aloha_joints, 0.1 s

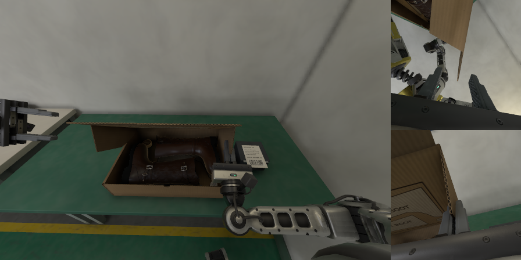R joints 16 43 -76 125 -79 -93 -85, 385 -187 194, 93 -25 26, -25 -97 -3, 2. L joints 58 59 -48 64 -28 103 42, 448 295 309, -18 -97 -15, 59 -23 77, 50. Torso joints 405. Base. Head -12 42. Camera 121 -17 525, 73 -15 -67, -21 -98 0
[1.019, 1.030, -0.844, 1.118, -0.492, 1.790, 0.732, 0.46, 0.275, 0.752, -1.319, 2.180, -1.386, -1.616, -1.488, 0.02, 0.405, 0.000, 0.000, 0.000, -0.209, 0.733]

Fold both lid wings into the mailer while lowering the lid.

[0.971, 1.033, -0.826, 1.204, -0.370, 1.750, 0.826, 0.46, 0.275, 0.755, -1.314, 2.187, -1.352, -1.607, -1.492, 0.00, 0.405, 0.000, 0.000, 0.000, -0.209, 0.733]
